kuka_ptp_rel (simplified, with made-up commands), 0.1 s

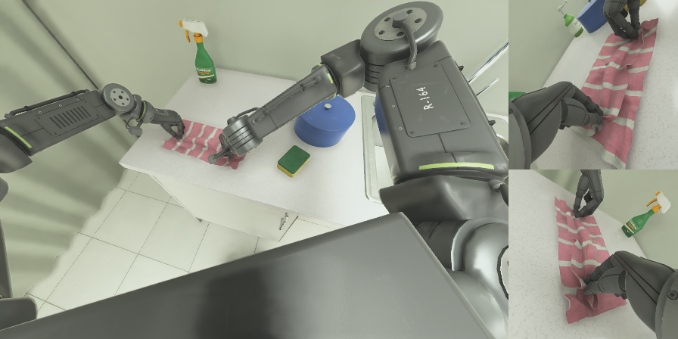R joints 104 25 -123 120 45 -61 101, 468 -27 928, 0 0 -100, 98 22 0, 0, tips 12 33 106, 21 41 105, 7 42 106, -8 36 47, -18 35 43. L joints 88 38 -103 75 119 -47 -47, 594 131 929, 0 0 -100, -32 95 0, 0, tips 13 -33 106, 20 -43 106, 6 -44 107, -9 -36 47, -18 -35 43. Torso joints 735. Camera 121 -17 1390, 50 -14 -86, -26 -97 0

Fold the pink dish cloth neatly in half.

R: PTP_REL {A1 0.14, A2 0.08, A3 0.05, A4 0.08, A5 0.15, A6 0.00, A7 -0.09}
L: PTP_REL {A1 0.23, A2 0.03, A3 0.01, A4 0.15, A5 -0.03, A6 -0.13, A7 0.22}
